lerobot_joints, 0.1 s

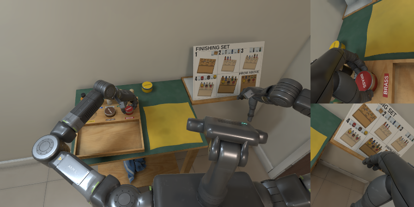R joints 6 126 33 125 105 -64 54, 423 -256 223, 0 0 -100, 100 0 0, 96, tips 15 -12 123, 21 106 124, 4 106 125, -13 107 122, -28 104 102. L joints 93 57 -73 94 97 -64 -17, 566 236 50, 0 -1 -100, -63 78 -1, 38, tips 15 -18 124, 24 -70 125, 6 -72 125, -10 -42 56, -22 -41 51. Torso joints 166. Base. Camera -89 177 842, 66 -7 -75, -6 -100 5
{"right_j1.pos": 6.1, "right_j2.pos": 126.3, "right_j3.pos": 32.9, "right_j4.pos": 124.6, "right_j5.pos": 105.1, "right_j6.pos": -63.8, "right_j7.pos": 53.7, "right_grip.pos": 100, "right_thumb_x.pos": 15.0, "right_thumb_y.pos": -12.0, "right_thumb_z.pos": 123.1, "right_index_x.pos": 21.1, "right_index_y.pos": 105.6, "right_index_z.pos": 124.2, "right_middle_x.pos": 4.0, "right_middle_y.pos": 106.3, "right_middle_z.pos": 125.3, "right_ring_x.pos": -12.5, "right_ring_y.pos": 106.7, "right_ring_z.pos": 121.6, "right_little_x.pos": -28.1, "right_little_y.pos": 104.4, "right_little_z.pos": 102.2, "left_j1.pos": 92.9, "left_j2.pos": 56.8, "left_j3.pos": -73.4, "left_j4.pos": 93.8, "left_j5.pos": 96.6, "left_j6.pos": -64.0, "left_j7.pos": -16.8, "left_grip.pos": 39, "left_thumb_x.pos": 15.1, "left_thumb_y.pos": -18.2, "left_thumb_z.pos": 124.4, "left_index_x.pos": 24.2, "left_index_y.pos": -70.4, "left_index_z.pos": 125.3, "left_middle_x.pos": 5.6, "left_middle_y.pos": -71.9, "left_middle_z.pos": 125.0, "left_ring_x.pos": -9.7, "left_ring_y.pos": -42.0, "left_ring_z.pos": 56.2, "left_little_x.pos": -21.7, "left_little_y.pos": -41.2, "left_little_z.pos": 51.1, "t1.pos": 166.0, "forward.pos": 0.0, "left.pos": 0.0, "turn_left.pos": 0.0}

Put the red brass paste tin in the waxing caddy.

{"right_j1.pos": 6.1, "right_j2.pos": 126.3, "right_j3.pos": 32.9, "right_j4.pos": 124.6, "right_j5.pos": 105.1, "right_j6.pos": -63.8, "right_j7.pos": 53.7, "right_grip.pos": 100, "right_thumb_x.pos": 14.9, "right_thumb_y.pos": -12.0, "right_thumb_z.pos": 123.1, "right_index_x.pos": 21.1, "right_index_y.pos": 105.6, "right_index_z.pos": 124.3, "right_middle_x.pos": 3.9, "right_middle_y.pos": 106.3, "right_middle_z.pos": 125.3, "right_ring_x.pos": -12.6, "right_ring_y.pos": 106.7, "right_ring_z.pos": 121.6, "right_little_x.pos": -28.2, "right_little_y.pos": 104.3, "right_little_z.pos": 102.2, "left_j1.pos": 92.3, "left_j2.pos": 56.9, "left_j3.pos": -73.5, "left_j4.pos": 93.8, "left_j5.pos": 96.3, "left_j6.pos": -63.5, "left_j7.pos": -17.0, "left_grip.pos": 24, "left_thumb_x.pos": 17.0, "left_thumb_y.pos": -39.1, "left_thumb_z.pos": 120.3, "left_index_x.pos": 22.4, "left_index_y.pos": -59.4, "left_index_z.pos": 123.4, "left_middle_x.pos": 5.5, "left_middle_y.pos": -62.6, "left_middle_z.pos": 122.1, "left_ring_x.pos": -9.9, "left_ring_y.pos": -41.4, "left_ring_z.pos": 56.7, "left_little_x.pos": -21.3, "left_little_y.pos": -41.2, "left_little_z.pos": 51.0, "t1.pos": 166.1, "forward.pos": -0.3, "left.pos": 0.2, "turn_left.pos": 0.0}
